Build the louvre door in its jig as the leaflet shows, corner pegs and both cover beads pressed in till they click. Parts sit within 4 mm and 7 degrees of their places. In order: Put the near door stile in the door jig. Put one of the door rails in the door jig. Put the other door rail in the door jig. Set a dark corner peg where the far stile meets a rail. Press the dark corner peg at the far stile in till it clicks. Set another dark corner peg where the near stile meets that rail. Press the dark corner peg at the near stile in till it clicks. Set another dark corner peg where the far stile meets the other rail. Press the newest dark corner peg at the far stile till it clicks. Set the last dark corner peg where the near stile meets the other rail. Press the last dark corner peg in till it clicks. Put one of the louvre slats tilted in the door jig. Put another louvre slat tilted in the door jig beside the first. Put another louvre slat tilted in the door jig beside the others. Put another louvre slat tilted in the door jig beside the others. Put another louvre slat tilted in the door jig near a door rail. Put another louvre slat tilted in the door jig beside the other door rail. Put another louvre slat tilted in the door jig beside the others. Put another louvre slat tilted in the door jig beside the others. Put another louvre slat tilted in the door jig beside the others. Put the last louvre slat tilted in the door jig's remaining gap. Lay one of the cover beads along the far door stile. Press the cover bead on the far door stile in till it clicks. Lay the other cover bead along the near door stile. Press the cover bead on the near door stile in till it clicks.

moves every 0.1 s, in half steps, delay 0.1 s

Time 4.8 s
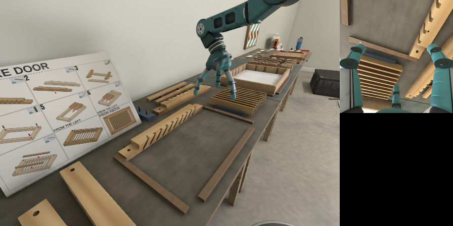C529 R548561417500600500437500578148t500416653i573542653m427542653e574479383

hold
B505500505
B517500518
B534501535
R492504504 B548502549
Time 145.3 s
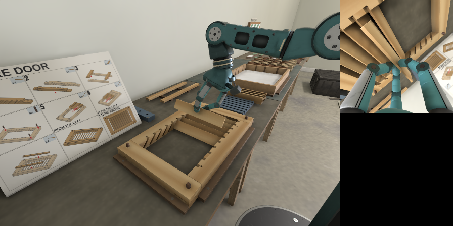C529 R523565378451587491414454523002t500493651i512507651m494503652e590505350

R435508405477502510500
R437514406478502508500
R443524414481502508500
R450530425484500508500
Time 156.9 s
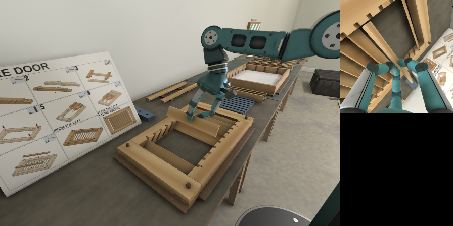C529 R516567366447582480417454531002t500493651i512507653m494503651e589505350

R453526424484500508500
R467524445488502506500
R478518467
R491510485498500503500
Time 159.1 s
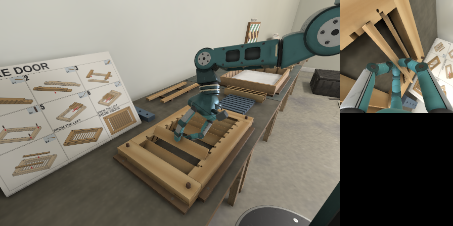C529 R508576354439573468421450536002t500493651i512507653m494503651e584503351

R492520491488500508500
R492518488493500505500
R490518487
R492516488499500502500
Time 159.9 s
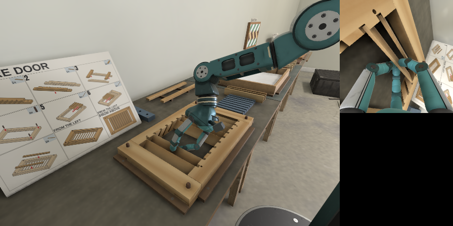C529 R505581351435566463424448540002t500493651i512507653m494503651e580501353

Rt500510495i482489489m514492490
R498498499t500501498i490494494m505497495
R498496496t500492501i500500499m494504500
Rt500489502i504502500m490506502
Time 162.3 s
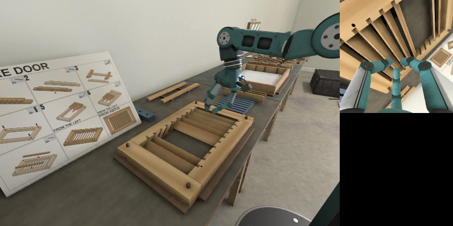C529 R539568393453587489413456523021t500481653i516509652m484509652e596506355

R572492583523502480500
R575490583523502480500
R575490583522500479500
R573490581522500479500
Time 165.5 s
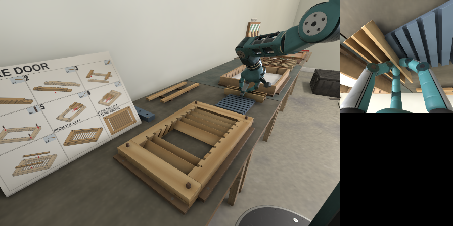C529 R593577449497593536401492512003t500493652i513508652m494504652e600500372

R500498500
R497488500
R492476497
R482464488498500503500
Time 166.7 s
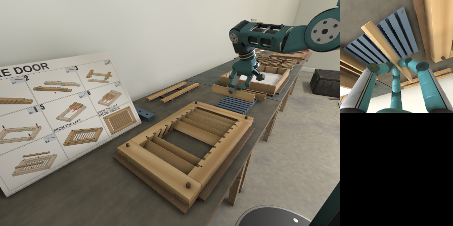C529 R568566427477595519404474514002t500493651i512507652m494503652e598505361

R419494422481498521500
R420498421481500521500
R421500419481500521500
R424502419479498519500
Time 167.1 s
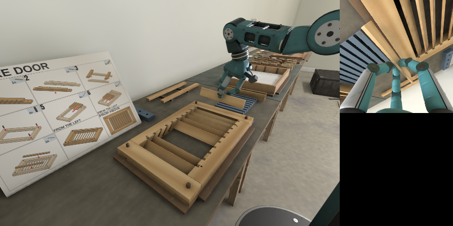C529 R551565411464593507409463518002t500493651i512507652m494503652e596505357

R425504417479498519500
R429502416479500517500
R430502414478500515500
R433500411477500513500
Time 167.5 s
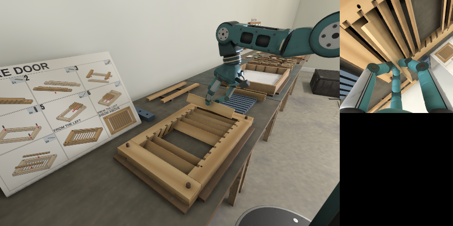C529 R535565393453588494413455523002t500493651i512507652m494503652e594506354

R434502409478500511500
R437506409480502509500
R440514409478502508500
R446524416481500508500
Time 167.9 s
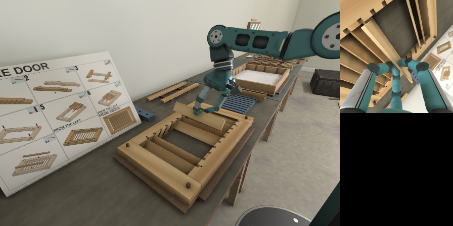C529 R522566374447583482417453530002t500493651i512507652m494503652e591505351

R455530428484500508500
R468526447489500504500
R481518467493500502500
R490510487496500502500
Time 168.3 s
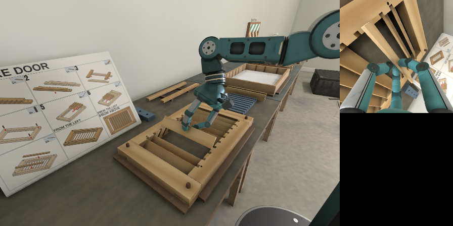C529 R513571360444579474418454535002t500493651i512507652m494503652e587505350

hold
hold
R502500501
hold
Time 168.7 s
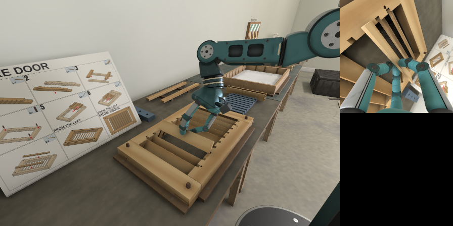C529 R512572359443578473419453535002t500493651i512507652m494503652e587505350

hold
hold
R505504504502500497500
R507506508505502494500
R504506508505500494500
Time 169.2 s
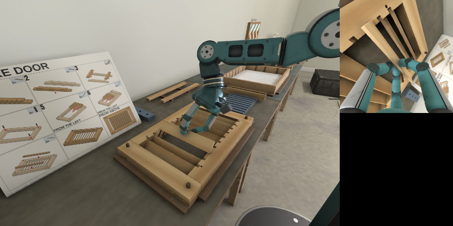C529 R513573360445579474418454535002t500493651i512507652m494503652e587505350

R499504507
R499504504503496502500
R502504504
R504504501503498502500
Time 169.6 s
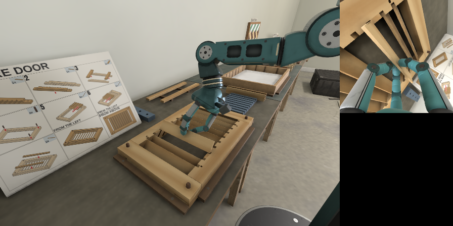C529 R513574361446580475417454533002t500493651i512507652m494503652e586504350

R501504498
R499506494499500502500
R495510493495500503500
R492514494491500508500
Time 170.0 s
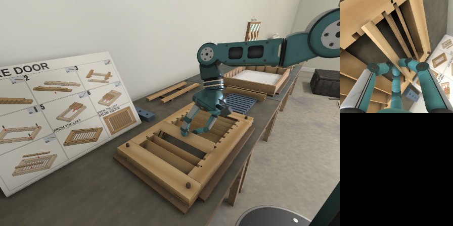C529 R513575360444579474418453533002t500494651i512507652m494503652e587504350

R493518492487500510500
R493520489488500508500
R493518489493500505500
R490518490498500503500
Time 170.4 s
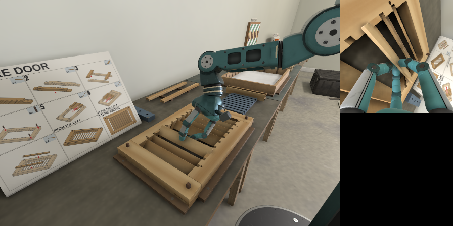C529 R511579358440573469421451536002t500494651i512507652m494503652e585504352

R490516490
R495510491
R498504496500500500500
hold
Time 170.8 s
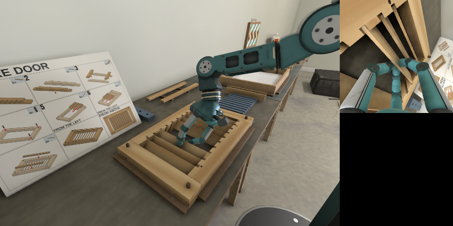C529 R510581357439573468421450536002t500494651i512507652m494503652e584503352

hold
hold
R498498499t500507496i490495495m509495494
Rt500501500i499500500m501500500
R497496498t500499500i501500500m499500500
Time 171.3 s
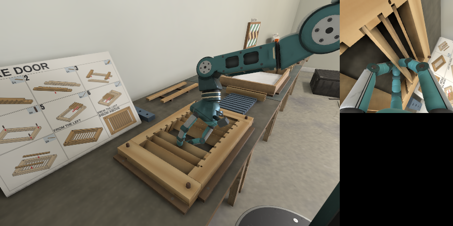C529 R510581357439573468421450536002t500493651i513507652m494504652e584503352

Rt500498500i501501500m499501500
Rt500498499i501501499m499501499
Rt500498499i502501499m498501499
Rt500492500i505503500m492505500
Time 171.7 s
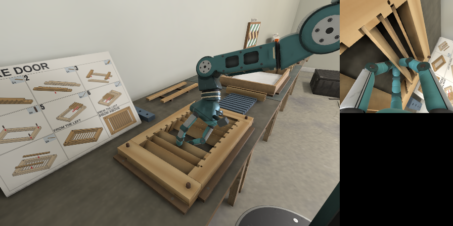C529 R510581357439573468421450536008t500490651i514508652m491505652e584503352

Rt500490501m491505500
Rt500490501i502501501m491505500
R503494502t500496500i499499500
R508486509t500501500m499500500
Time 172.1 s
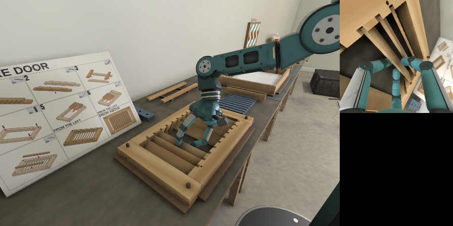C529 R510580356439573468421450536025t500479652i518510652m482510652e584503352

R516474518i498499500m502499501
R524460527
R536454544504500498500
R548464561512500492500
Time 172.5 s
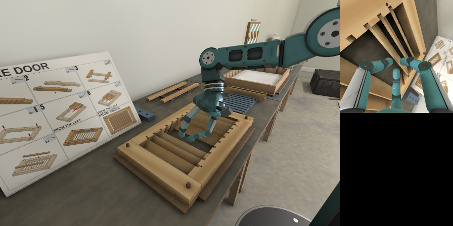C529 R513574361439573468421450536021t500481652i516509652m483510653e587504351

R558474575517500488500
R563482581521500486500
R568488585521500486500
R567492586523500487500
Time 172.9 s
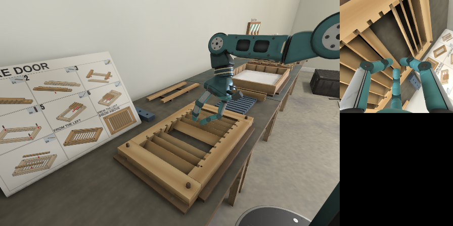C529 R527569379446582479417453529021t500482652i516509652m484509653e594506353

R568494585521500486500
R569496583522500485500
R571494584522500485500
R571494584521500483500
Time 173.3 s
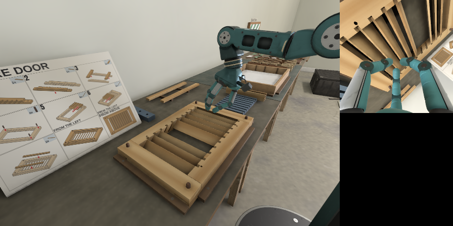C529 R542568396454589492412457522021t500482652i516509652m484509653e596506355

R572492583521502483500
R573492581522502482500
R573490581521500481500
R572488580521500481500
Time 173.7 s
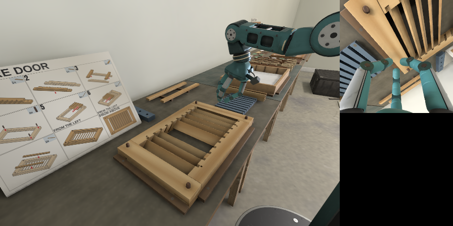C529 R557566413465594505408465517020t500482652i516509652m484509653e598505359

R572490580519502482500
R575494580519502482500
R575496580521502481500
R575500580521502481500
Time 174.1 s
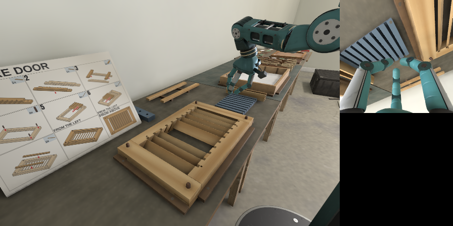C529 R573564430477596518404475514020t500482652i516509652m484509653e600504363

R574508577518502481500
R575516575518502481500
R569526570519500482500
R561534564517500485500
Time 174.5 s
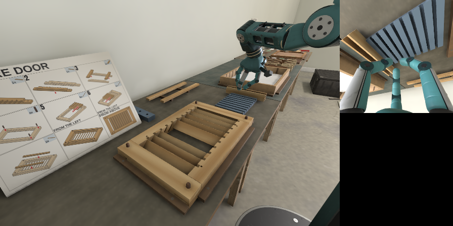C529 R589567446490595530402486512020t500482652i516509652m484509653e601502369

R548534549513502487500
R531524532509502492500
R516516515
hold
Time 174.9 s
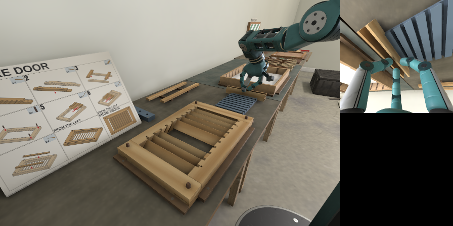C529 R596573453496593535401491512020t500482652i516509652m484509653e601500374

hold
R498500499501500498500
hold
hold
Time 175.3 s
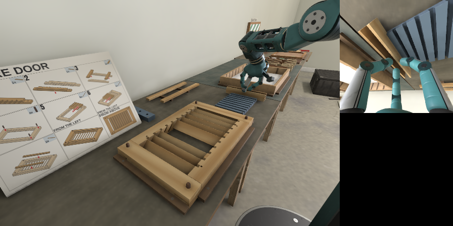C529 R596573453496593536401491512020t500482652i516509652m484509653e601500374

hold
R500508500
R500516500t500502500i498499500m503498500
R499520502t500504500i496498500m505497500
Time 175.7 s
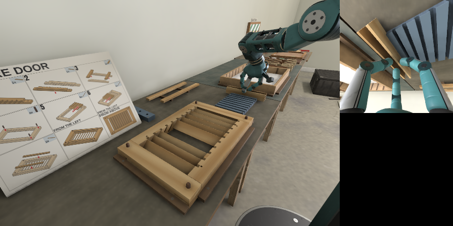C529 R596574453496593536401491512020t500482652i516509652m484509653e601499375

R499520502t500504500
R499512502t500504500i496498500m505497499
Rt500504500i496498500m505497499
Rt500504500i501500500m505497500
